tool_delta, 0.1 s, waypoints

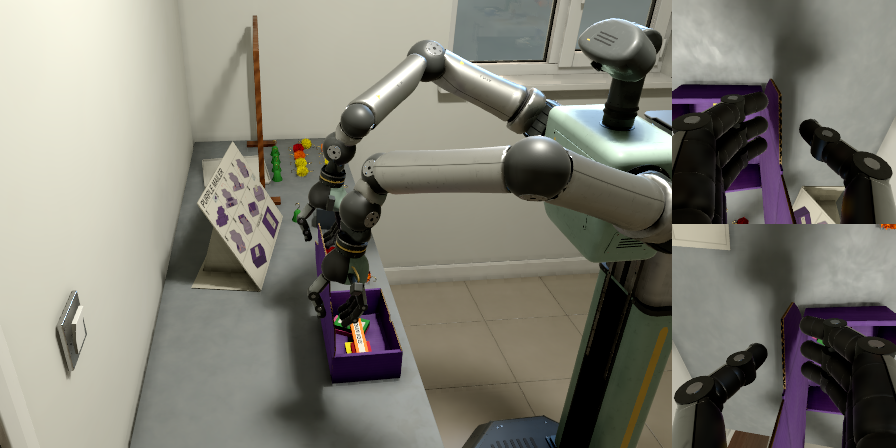R -32 760 1288, -20 98 -4, 97 20 11, 29, tips 0 -24 145, 23 22 147, 0 22 147, -23 22 146. L 6 758 987, -20 98 -3, -97 -20 -13, 27, tips 0 23 145, 23 -23 147, 0 -22 147, -23 -22 147. Base. Camera 981, 1 49 87, 100 -1 0

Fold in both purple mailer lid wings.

R500504514500500500501t500499500i500499500m500500500r500500500 L500496514499500500501t500501501i500500500m500500500r500500500 B500500500
